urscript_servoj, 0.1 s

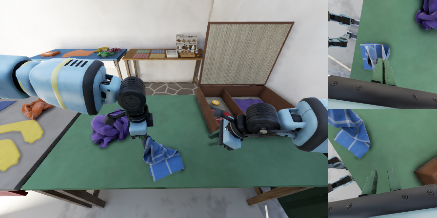R joints 125 62 -114 127 -97 52 -4, 435 -206 962, 25 35 -90, 93 -36 12, 25. L joints 132 26 -110 113 101 -73 -2, 424 81 1009, 5 0 -100, 99 10 5, 2. Torso joints 455. Base. Head 0 41. Camera 169 0 1378, 75 0 -66, 0 -100 0
servoj([2.1732, 1.0816, -1.9951, 2.2193, -1.7014, 0.9031, -0.0667]) # right
rq_move(197) # right
servoj([2.3031, 0.4508, -1.9161, 1.9706, 1.7686, -1.2751, -0.0301]) # left
rq_move(250) # left
set_torso([0.455])
set_base([0.000, 0.000, 0.0000])
set_head([-0.0011, 0.7224])

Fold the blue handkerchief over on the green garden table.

rq_move(244) # left
set_head([-0.0011, 0.7237])
